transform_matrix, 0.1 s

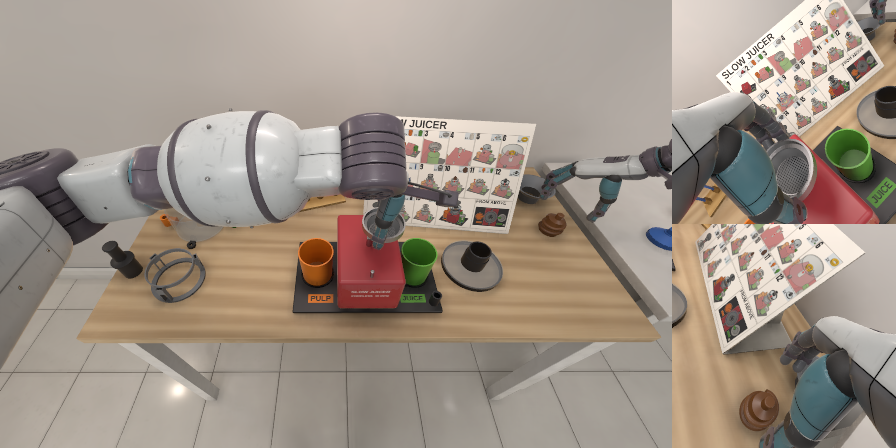R 760 -626 106, 0 1 -100, 77 64 1, 95, tips 21 0 153, 34 115 155, 9 116 155. L 591 -95 218, -1 0 -100, -96 29 1, 78, tips 22 -9 153, 34 -108 155, 9 -107 155. Base. Head 0 48. Camera 203 0 642, 67 0 -74, 0 -100 0
right matrix: -0.643 0.766 -0.004 0.760 0.766 0.643 0.015 -0.626 0.014 0.007 -1.000 0.106; gripper: 0.095; thumb: 0.021 0.000 0.153; index: 0.034 0.115 0.155; middle: 0.009 0.116 0.155
left matrix: -0.288 -0.958 -0.005 0.591 -0.958 0.288 0.004 -0.095 -0.002 0.006 -1.000 0.218; gripper: 0.078; thumb: 0.022 -0.009 0.153; index: 0.034 -0.108 0.155; middle: 0.009 -0.107 0.155
base: 0.000 0.000 0.000
head: -0.001 0.837

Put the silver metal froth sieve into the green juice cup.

right matrix: -0.643 0.766 -0.003 0.760 0.766 0.643 0.016 -0.626 0.014 0.008 -1.000 0.106
left matrix: -0.224 -0.975 0.003 0.597 -0.975 0.224 0.004 -0.149 -0.005 -0.002 -1.000 0.213; gripper: 0.063; thumb: 0.022 -0.023 0.153; index: 0.034 -0.100 0.155; middle: 0.009 -0.100 0.154
head: 0.000 0.836
